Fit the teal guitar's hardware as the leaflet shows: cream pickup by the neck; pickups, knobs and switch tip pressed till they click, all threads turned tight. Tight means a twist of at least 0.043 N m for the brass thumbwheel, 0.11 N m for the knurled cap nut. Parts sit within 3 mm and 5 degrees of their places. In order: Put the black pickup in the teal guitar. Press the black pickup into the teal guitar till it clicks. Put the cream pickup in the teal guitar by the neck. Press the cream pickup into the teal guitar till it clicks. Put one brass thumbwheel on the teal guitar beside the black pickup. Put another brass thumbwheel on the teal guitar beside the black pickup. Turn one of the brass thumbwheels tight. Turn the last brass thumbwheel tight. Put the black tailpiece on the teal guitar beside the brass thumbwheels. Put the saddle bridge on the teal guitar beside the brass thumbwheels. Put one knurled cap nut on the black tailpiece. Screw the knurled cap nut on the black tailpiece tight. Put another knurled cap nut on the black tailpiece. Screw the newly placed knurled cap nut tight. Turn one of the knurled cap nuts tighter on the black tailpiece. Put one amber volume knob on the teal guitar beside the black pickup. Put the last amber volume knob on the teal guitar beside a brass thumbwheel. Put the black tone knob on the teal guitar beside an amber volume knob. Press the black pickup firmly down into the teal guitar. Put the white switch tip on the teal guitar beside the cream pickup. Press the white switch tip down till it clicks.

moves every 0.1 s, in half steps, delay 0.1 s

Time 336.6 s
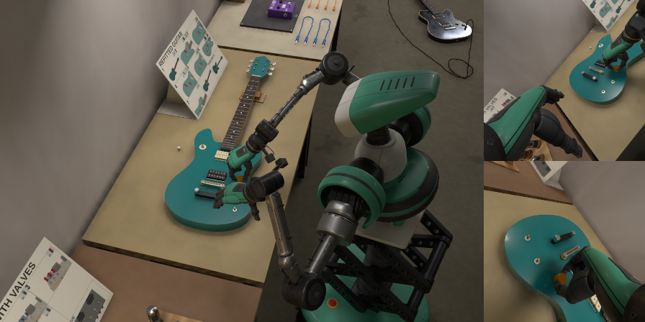C547 R491831533500600500403500474010t516529624i515562626m507545563r490543556l478542551e573760597 L492786464501600500584499446096t515512623i521394624m504394625r487393622l472396602e536806409

R502500496
R500500498t500507498
R500502500
hold
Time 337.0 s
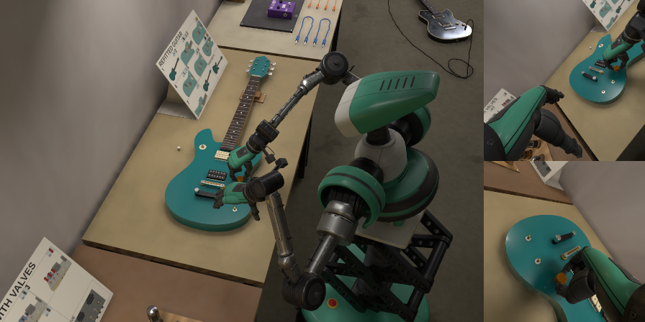C547 R491832533500600500403500475010t516529624i515562626m507545563r490543556l478542551e573760597 L491786464501600500584499446096t515512623i521394624m504394625r487393622l472396602e536806409

hold
R500498500
hold
hold
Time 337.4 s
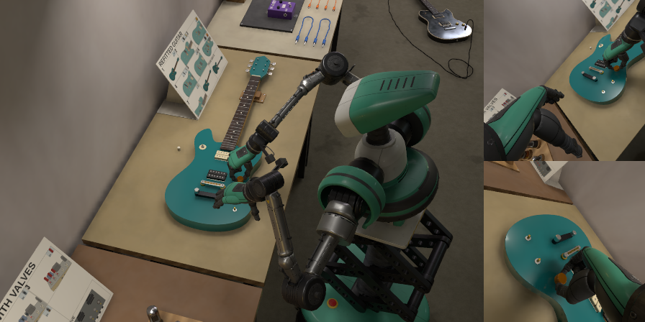C547 R491832533500600500403500474010t515529624i515562626m507545563r490543556l478542551e573761597 L492786464501600500584499446096t515512623i521394624m504394625r487393622l472396602e536806409

hold
R500502500
R500506500
R502508500
